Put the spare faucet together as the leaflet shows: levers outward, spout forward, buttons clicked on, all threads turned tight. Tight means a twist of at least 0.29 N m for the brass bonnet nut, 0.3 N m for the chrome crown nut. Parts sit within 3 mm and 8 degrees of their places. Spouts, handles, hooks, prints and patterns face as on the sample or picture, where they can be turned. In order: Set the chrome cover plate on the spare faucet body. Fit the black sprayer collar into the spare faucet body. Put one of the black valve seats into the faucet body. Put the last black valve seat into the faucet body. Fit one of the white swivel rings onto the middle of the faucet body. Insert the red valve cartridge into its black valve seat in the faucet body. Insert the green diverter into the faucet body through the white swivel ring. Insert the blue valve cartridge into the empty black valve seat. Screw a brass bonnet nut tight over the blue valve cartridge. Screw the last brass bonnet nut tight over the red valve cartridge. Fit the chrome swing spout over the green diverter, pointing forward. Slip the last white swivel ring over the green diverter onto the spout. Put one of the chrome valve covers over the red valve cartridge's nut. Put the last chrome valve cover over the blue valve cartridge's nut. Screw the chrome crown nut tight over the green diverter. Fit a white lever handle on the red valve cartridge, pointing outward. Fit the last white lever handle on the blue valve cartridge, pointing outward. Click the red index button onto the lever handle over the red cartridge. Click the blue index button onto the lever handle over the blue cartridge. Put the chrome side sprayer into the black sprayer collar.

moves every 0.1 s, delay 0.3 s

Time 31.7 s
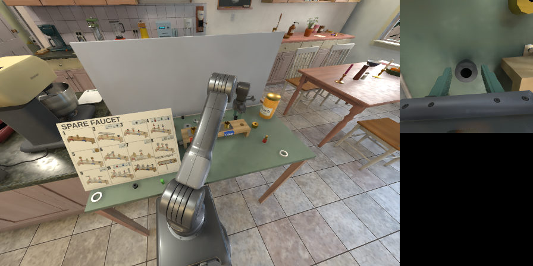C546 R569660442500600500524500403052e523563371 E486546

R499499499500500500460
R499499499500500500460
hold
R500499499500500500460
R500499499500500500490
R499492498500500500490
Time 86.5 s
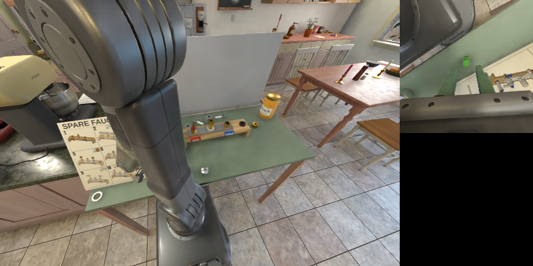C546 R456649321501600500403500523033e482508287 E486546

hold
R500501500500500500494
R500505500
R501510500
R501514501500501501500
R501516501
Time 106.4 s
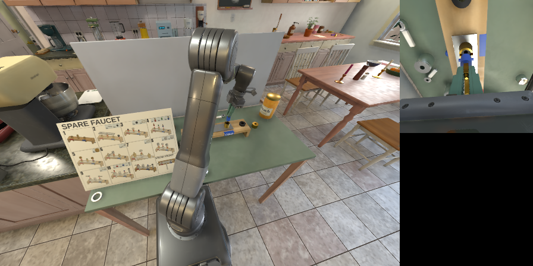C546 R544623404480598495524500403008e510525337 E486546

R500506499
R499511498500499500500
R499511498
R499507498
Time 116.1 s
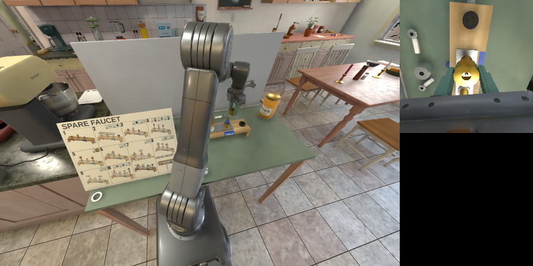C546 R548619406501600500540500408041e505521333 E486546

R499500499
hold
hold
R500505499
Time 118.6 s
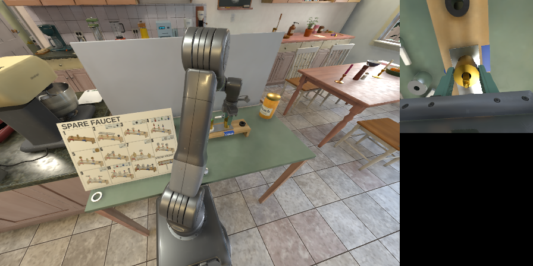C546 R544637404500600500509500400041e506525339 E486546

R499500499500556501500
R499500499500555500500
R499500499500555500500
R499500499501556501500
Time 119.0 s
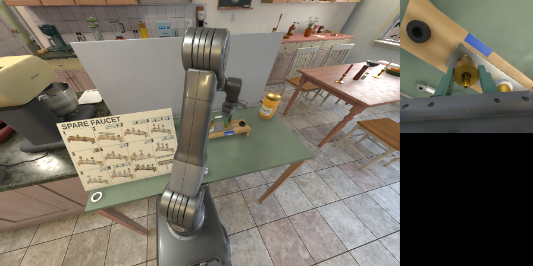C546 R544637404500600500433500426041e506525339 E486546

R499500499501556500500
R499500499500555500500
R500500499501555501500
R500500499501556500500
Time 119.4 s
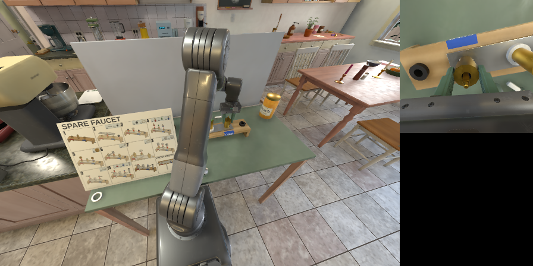C546 R544637404500600500400500498041e506525339 E486546

R500500499500556500500
R500500499501555501500
R500500499501555500500
R500500499501556500500
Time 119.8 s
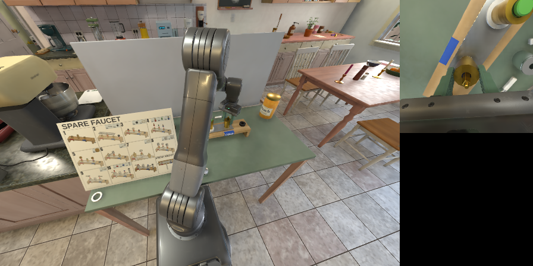C546 R544637404500600500431500572041e506525339 E486546

R500500499501556500500
R500500498501555500500
R500500498501555500500
R500500498500556500500
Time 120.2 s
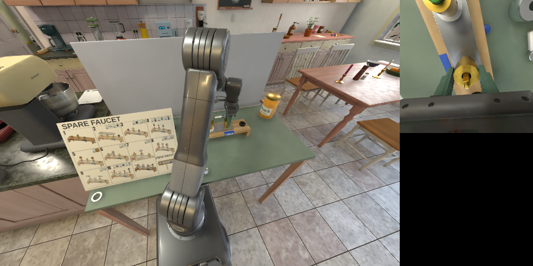C546 R544637404500600500506500600041e506525339 E486546

R500500498500556500500
R500500498501553500500
R500500498501544500500
R500500498500532500500
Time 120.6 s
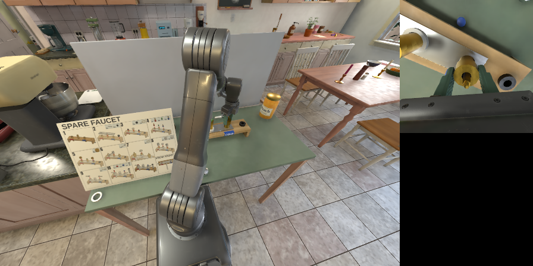C546 R544637404500600500577500564041e506525339 E486546

R500500498500517500500
R500500498501506500500
hold
hold
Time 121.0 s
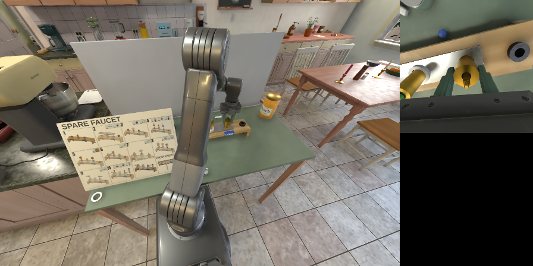C546 R544637404500600500600500505041e506525339 E486546

R499499499500500500500
hold
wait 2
R500499498500500500510
hold
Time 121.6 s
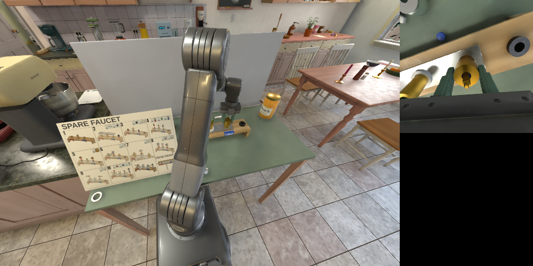C546 R544637404500600500600500499041e506525339 E486546

hold
R499499499
R499499499500498500500
R499499499501482500500
R499500498501462500500
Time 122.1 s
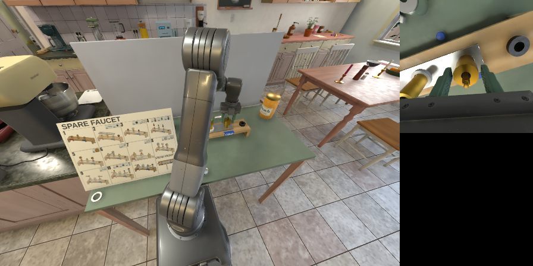C546 R544637404500600500600500499051e506525339 E486546

R499500498500451500500
R499500499500448500500
R500499499500447500500
R500499499500447499500
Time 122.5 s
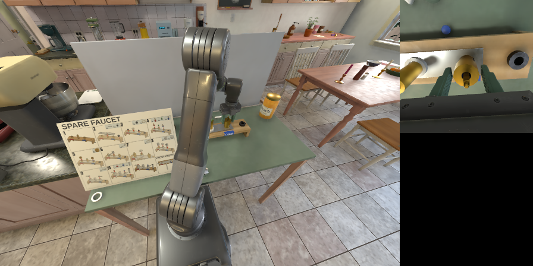C546 R544637404500600501594500535051e506525339 E486546

R499499499501448499500
R499499498501448500500
R499498498500448500500
R499499498500448500500
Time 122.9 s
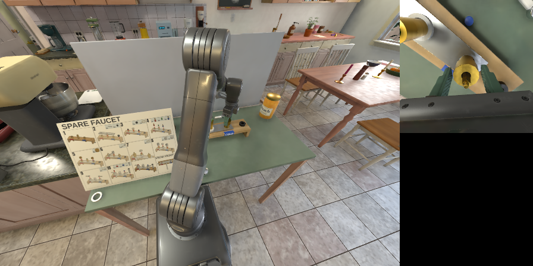C546 R544637404500600500542500591051e506525339 E486546

R499499499500448500500
R500499499500448500500
R499499499500447499500
R499499499500447499500
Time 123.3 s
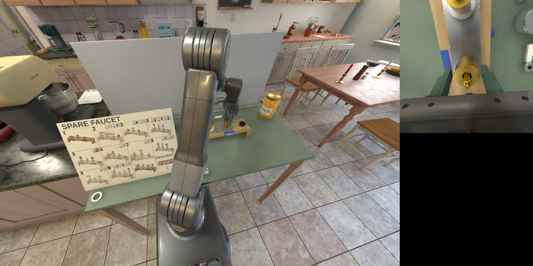C546 R544637404499600501467499594051e506525339 E486546

R499499499500448500500
R499499499500448500500
R499499498501448500500
R499499498501448500500
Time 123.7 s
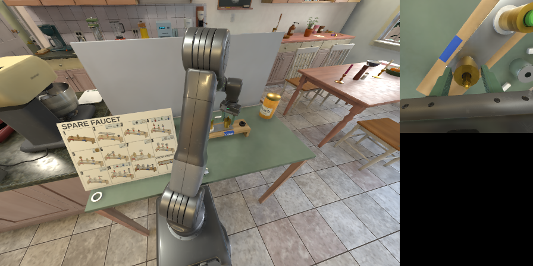C546 R544637404500600500410500544051e506525339 E486546

R500499499500448499500
R500499499500447499500
R499499499500447500500
R499499498500448500500
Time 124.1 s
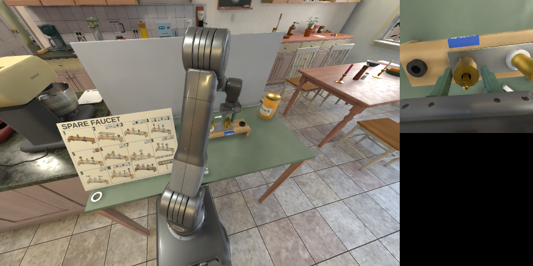C546 R544637404499600500405499469051e506525339 E486546

R499499499500448500500
R499499499501448500500
R499499499501448500500
R499499498500448499500
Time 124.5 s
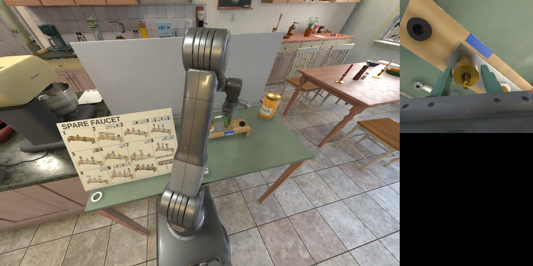C546 R544637404500600500454500411051e506525339 E486546

R499499499500456499500
R499499499500467500500
R500499499501481500500
hold
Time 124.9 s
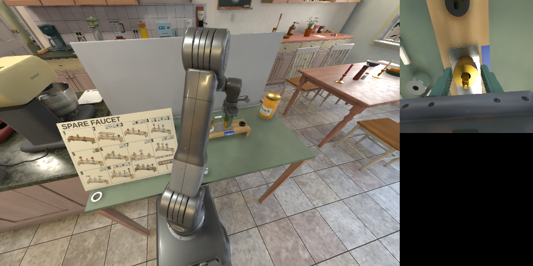C546 R544637404500600500528500404051e506525339 E486546

hold
hold
R499499498500500500460
R499499498500500500460
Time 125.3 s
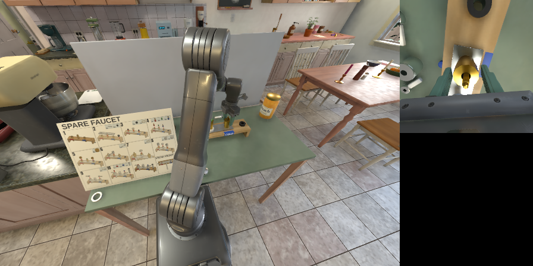C546 R544637404500600501550500413051e506525339 E486546

R499499499500500500460
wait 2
R499499498500500500490
R499499498500508500490
R499499498500528500490
R499499498500545500500
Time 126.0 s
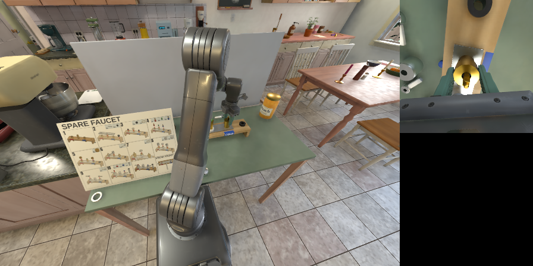C546 R544637404500600500550501413041e506525339 E486546

R499499498500552500500
R499499498500552500500
R499499498500552501500
R499499498500552501500
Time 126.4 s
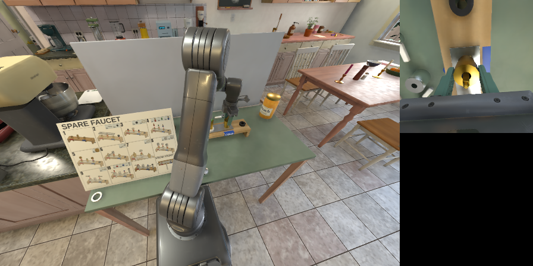C546 R544637404500600501525500403041e506525338 E486546

R499499498500553501500
R499499498500553501500
R499499498500552501500
R499499498500552501500
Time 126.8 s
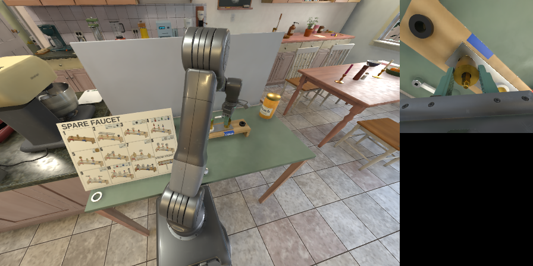C546 R544637404500600500442500419041e506525338 E486546

R499499498500553501500
R499499498500553501500
R499499498500552501500
R500499498501552501500
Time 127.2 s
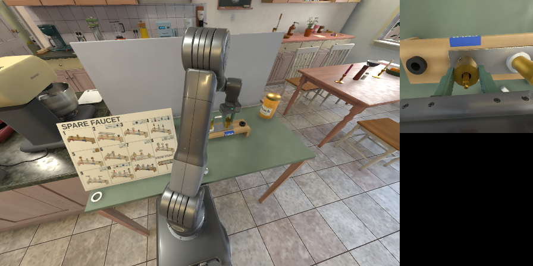C546 R544637404500600500402500483041e506525338 E486546

R500499498501552501500
R500499498501553501500
R500499498501553501500
R500499498501552501500
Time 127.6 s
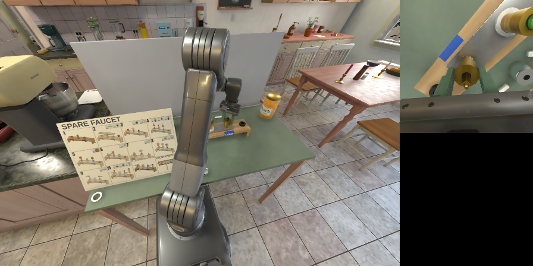C546 R544637404500600500418500557041e506525339 E486546

R500499498501552501500
R500499498501553500500
R500499498501553500500
R500499498501552500500
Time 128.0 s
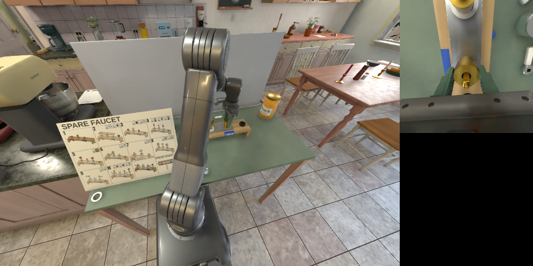C546 R544637404500600500481500598041e506525339 E486546

R500499498501552500500
R500499498501553500500
R500499498501553500500
R500499498501548500500
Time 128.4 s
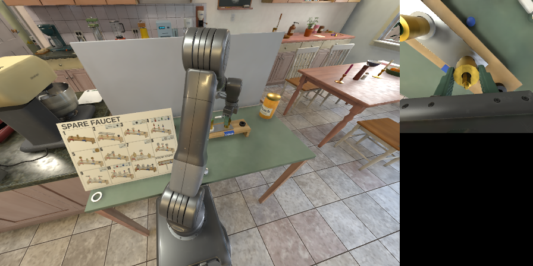C546 R544637404500600500547501588041e506525339 E486546

R500499498501538500500
R500499498501526500500
R500499498500513500500
hold
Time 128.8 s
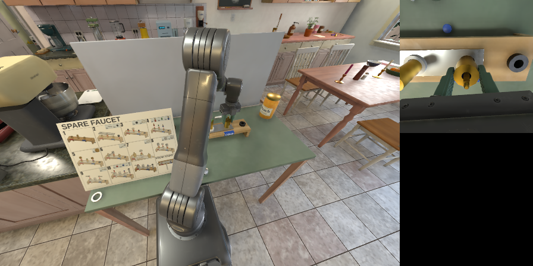C546 R544637404500600500597500523041e506525339 E486546

hold
R499499499500500500500
hold
hold
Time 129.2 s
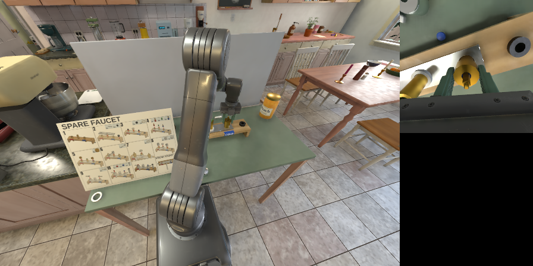C546 R544638404500600500600500499041e506525339 E486546

hold
R499499499500500500510
hold
hold
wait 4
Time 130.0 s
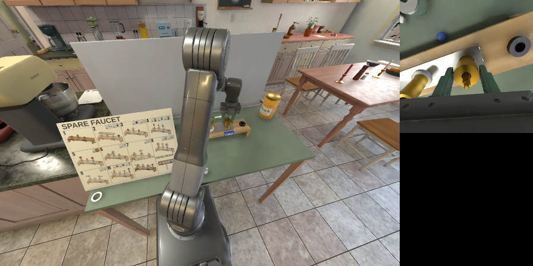C546 R544637404500600500600500499051e506525339 E486546

R500499498501486500500
R500499498501465499500
R500499498500452499500
R499499498500448500500
R499499499500448500500
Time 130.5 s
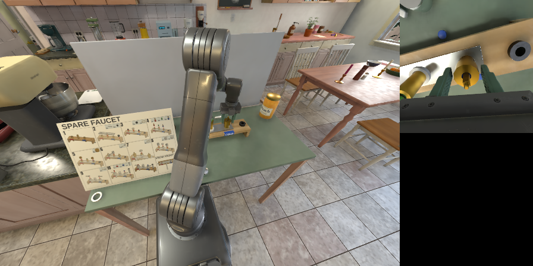C546 R544638404499600501599500514051e506525339 E486546

R499499499500448500500
R499499499500448500500
R499499498500447500500
R499499498501447500500
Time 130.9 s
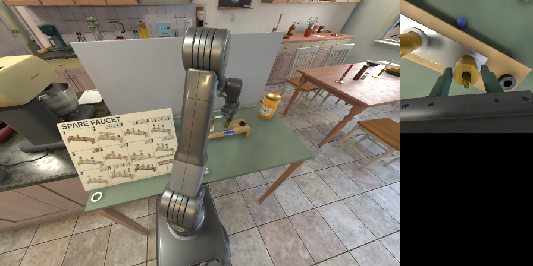C546 R544637404500600500562500578051e506525339 E486546

R499499499501448500500
R500499499500448500500
R500499499500448499500
R499499499500448499500
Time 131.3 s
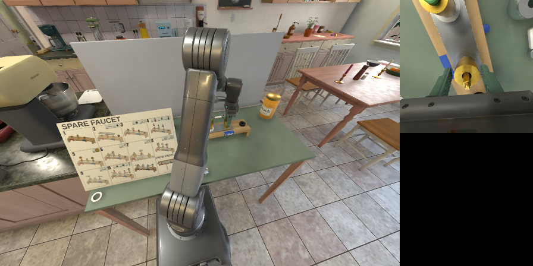C546 R544637404499600501489499599051e506525339 E486546

R499499498500448500500
R499499498500448500500
R499499499500447500500
R499499499500447500500
